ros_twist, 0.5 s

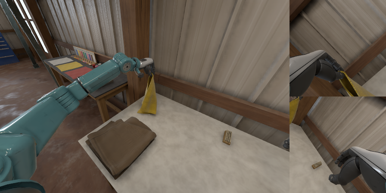R 501 -276 247, 37 7 -93, 91 16 37, 38, tips 16 20 124, 21 73 125, 4 73 126. L 707 293 311, 51 -13 -85, -82 20 -53, 0, tips 15 -37 125, 23 -51 126, 4 -52 126. Base. Head 28 36. Camera 142 41 589, 72 38 -59, 47 -88 0

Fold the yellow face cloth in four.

right_twist: {linear: {x: 0.000, y: 0.000, z: 0.000}, angular: {x: 0.00, y: 0.00, z: 0.00}}
right_gripper: {position: 0.038}
right_thumb: {thumb_x: 0.000, thumb_y: 0.000, thumb_z: 0.000}
right_index: {index_x: 0.000, index_y: 0.000, index_z: 0.000}
right_middle: {middle_x: 0.000, middle_y: 0.000, middle_z: 0.000}
left_twist: {linear: {x: -0.021, y: -0.044, z: 0.145}, angular: {x: 0.00, y: -0.06, z: 0.14}}
left_gripper: {position: 0.000}
left_thumb: {thumb_x: 0.000, thumb_y: 0.000, thumb_z: 0.000}
left_index: {index_x: 0.000, index_y: 0.000, index_z: 0.000}
left_middle: {middle_x: 0.000, middle_y: 0.000, middle_z: 0.000}
cmd_vel: {linear: {x: 0.000, y: 0.000}, angular: {z: 0.000}}
head: {pan: 0.00, tilt: 0.00}
